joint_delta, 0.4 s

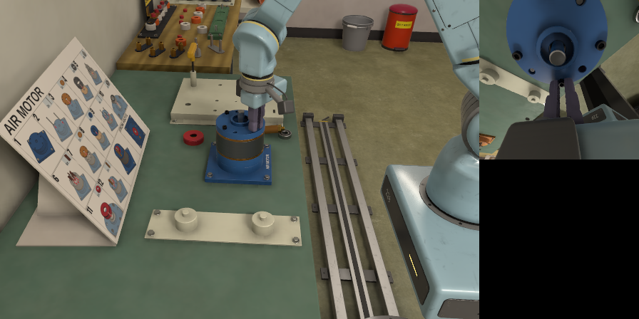R joints 19 30 -2 121 -9 33 10, 462 -155 113, 1 -2 -100, -63 -78 1, 8. Torso joints 585. Base. Camera 463 624 574, 3 -81 -58, -100 -5 2

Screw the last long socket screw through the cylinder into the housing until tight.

R386513351494655513889492 B500500500
